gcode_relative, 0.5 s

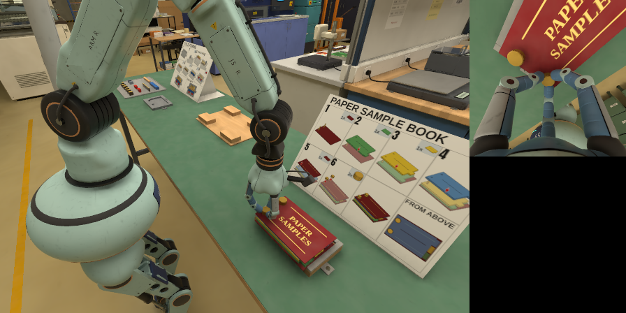R 324 -289 64, 1 0 -100, -96 -28 -1, 15, tips 0 -15 146, 15 5 146, -12 9 146. Base. Camera 66 -624 527, 37 73 -58, 88 -47 -2

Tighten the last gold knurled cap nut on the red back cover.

G91 G1 X0.3 Y-0.2 Z-0.2 A-0.3 B0.2 C-24.6 S12.5
M100 (index) -1.3 2.6 0.5
M100 (middle) -0.9 -2.6 0.7
